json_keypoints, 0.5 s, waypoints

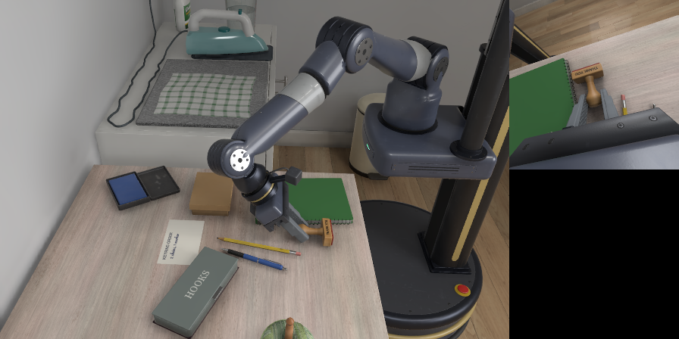R 375 462 772, -64 0 -77, 0 100 0, 26. Camera 445 1165 1434, 3 -81 -59, -100 -5 1
{"arm": {"points": [451.1, 462.2, 864.7, 374.8, 439.0, 772.1, 374.7, 485.3, 772.2]}}

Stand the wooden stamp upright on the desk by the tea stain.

{"arm": {"points": [371.9, 487.3, 953.2, 350.2, 478.3, 835.0, 350.2, 498.7, 835.2]}}
